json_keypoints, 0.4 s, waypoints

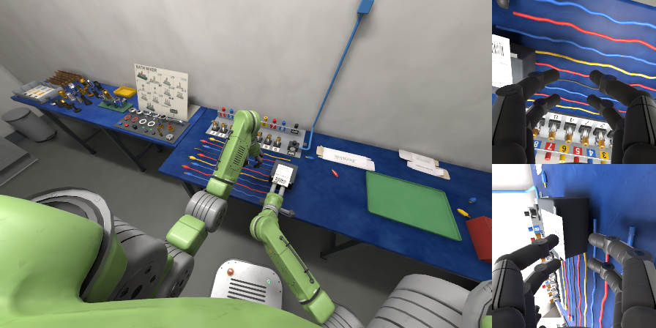R 472 -58 79, 85 -17 -50, -49 10 -86, 36, tips 18 -26 146, 18 26 147, -18 26 147, -18 -26 147. L 558 87 150, 10 -5 -99, -4 100 -5, 36, tips 18 26 146, 18 -26 147, -18 -26 147, -18 26 147. Base. Head 11 54. Camera 104 14 764, 58 12 -81, 20 -98 0
{"right": {"points": [369.9, -37.7, 139.6, 485.5, -60.2, 103.3, 457.8, -54.8, 55.0], "thumb": [18.3, -25.8, 146.4], "index": [18.4, 26.2, 146.6], "middle": [-18.4, 26.1, 146.7], "ring": [-18.4, -26.4, 146.8]}, "left": {"points": [545.3, 92.5, 269.0, 556.6, 114.8, 148.4, 558.8, 58.9, 151.2], "thumb": [18.5, 26.1, 146.2], "index": [18.4, -25.9, 146.7], "middle": [-18.4, -25.9, 146.5], "ring": [-18.4, 25.8, 146.7]}, "base": [0.0, 0.0, 0.000], "head": [0.200, 0.940]}

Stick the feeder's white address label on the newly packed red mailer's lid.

{"right": {"points": [406.7, -45.0, 137.9, 518.3, -66.7, 94.7, 498.6, -62.9, 60.2], "thumb": [18.3, -17.3, 146.4], "index": [18.4, 16.3, 146.7], "middle": [-18.4, 16.3, 146.7], "ring": [-18.4, -16.6, 146.8]}, "left": {"points": [545.2, 92.5, 269.1, 556.6, 114.8, 148.5, 558.8, 58.9, 151.3], "thumb": [18.9, 26.7, 146.5], "middle": [-18.4, -26.5, 146.5], "ring": [-18.4, 25.9, 146.6]}, "base": [0.0, -0.1, 0.000]}
